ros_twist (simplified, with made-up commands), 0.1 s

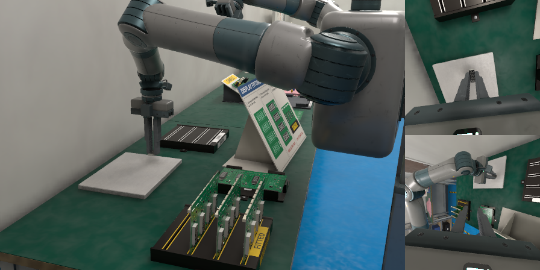R 510 -199 368, -1 71 -71, 1 -71 -71, 30. L 659 -61 56, 0 0 -100, -100 -10 0, 15. Base. Camera -68 1005 516, 44 -85 -30, -89 -46 1

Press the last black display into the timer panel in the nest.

right_twist: {linear: {x: 0.000, y: 0.000, z: 0.000}, angular: {x: 0.00, y: 0.00, z: 0.00}}
right_gripper: {position: 0.030}
left_twist: {linear: {x: -0.221, y: 0.039, z: 0.042}, angular: {x: 0.02, y: -0.01, z: -1.60}}
left_gripper: {position: 0.000}
cmd_vel: {linear: {x: 0.000, y: 0.000}, angular: {z: 0.00}}
